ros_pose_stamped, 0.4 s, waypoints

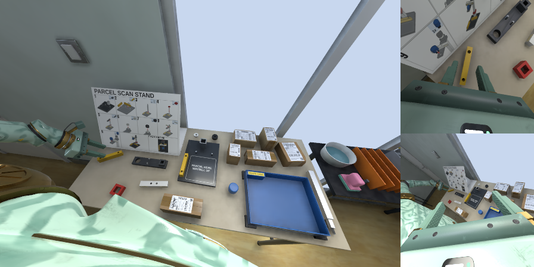R 358 -204 468, 33 83 -45, 81 -50 -32, 110. L 271 582 68, 37 -36 -86, -69 -72 0, 43. Base. Head 22 49. Camera 130 30 593, 60 25 -76, 38 -92 0
right_pose: {position: {x: 0.3581, y: -0.2043, z: 0.4683}, orientation: {x: -0.780, y: -0.340, z: -0.375, w: 0.368}}
right_gripper: {position: 0.1100}
left_pose: {position: {x: 0.2714, y: 0.5817, z: 0.0682}, orientation: {x: 0.893, y: -0.361, z: 0.249, w: 0.098}}
left_gripper: {position: 0.0432}
base: {forward: 0.0000, left: 0.0000, turn_left: 0.000}
head: {pan: 0.391, tilt: 0.864}

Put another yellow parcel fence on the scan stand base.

right_pose: {position: {x: 0.3581, y: -0.2043, z: 0.4682}, orientation: {x: -0.780, y: -0.340, z: -0.375, w: 0.368}}
left_pose: {position: {x: 0.2713, y: 0.5800, z: 0.0577}, orientation: {x: 0.895, y: -0.361, z: 0.243, w: 0.098}}
base: {forward: 0.0003, left: -0.0001, turn_left: 0.000}
head: {pan: 0.389, tilt: 0.862}
